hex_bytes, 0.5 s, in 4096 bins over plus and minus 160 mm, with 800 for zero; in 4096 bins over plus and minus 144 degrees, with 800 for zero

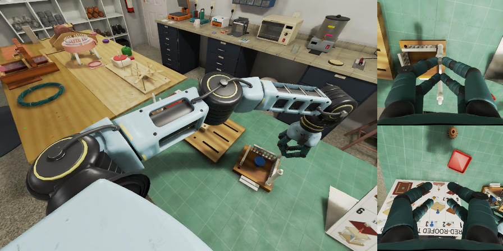R 492 271 -91, 0 100 0, -83 0 55, 26, tips 19 -22 131, 19 21 131, -19 22 131, -19 -21 131. L 362 453 293, -1 100 1, 81 1 -58, 2, tips 19 9 128, 19 -9 129, -19 -4 130, -19 6 130. Base. Camera 591, 0 74 68, 100 0 0

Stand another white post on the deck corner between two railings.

7F07FD806800800800C448008008008008008008008008008008008007FA80476980080C7FEFFF800800800800800800800800800800800800800800800
